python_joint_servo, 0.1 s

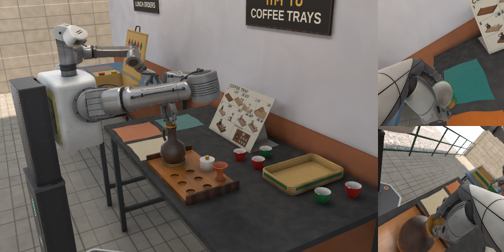R joints 86 67 -77 134 110 -49 -28, 457 -84 233, 4 -2 -100, -27 96 -3, 13, tips 16 33 134, 26 60 135, 7 64 135, -11 46 60. L joints 70 88 -68 98 -106 58 -134, 638 427 243, 1 0 -100, -98 -21 0, 49, tips 13 -17 134, 25 -82 136, 6 -83 135, -11 -47 60. Torso joints 724. Base. Camera -334 -1502 828, 50 79 -36, 84 -54 -4
right.servo_j([1.500, 1.164, -1.344, 2.340, 1.925, -0.847, -0.482])
right.gripper.move(0.013)
right.move_thumb(0.016, 0.033, 0.134)
right.move_index(0.026, 0.060, 0.135)
right.move_middle(0.007, 0.064, 0.135)
right.move_ring(-0.011, 0.046, 0.060)
left.servo_j([1.224, 1.538, -1.184, 1.703, -1.854, 1.014, -2.341])
left.gripper.move(0.049)
left.move_thumb(0.013, -0.017, 0.134)
left.move_index(0.025, -0.082, 0.136)
left.move_middle(0.006, -0.083, 0.135)
left.move_ring(-0.011, -0.047, 0.060)
torso.move(0.724)
base.move(0.000, 0.000, 0.000)

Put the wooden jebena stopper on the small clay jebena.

right.servo_j([1.500, 1.162, -1.346, 2.344, 1.918, -0.845, -0.474])
right.gripper.move(0.000)
right.move_thumb(0.012, 0.041, 0.132)
right.move_index(0.026, 0.058, 0.134)
right.move_middle(0.006, 0.058, 0.132)
left.gripper.move(0.035)
left.move_thumb(0.016, -0.026, 0.133)
left.move_index(0.025, -0.077, 0.135)
left.move_middle(0.006, -0.078, 0.134)
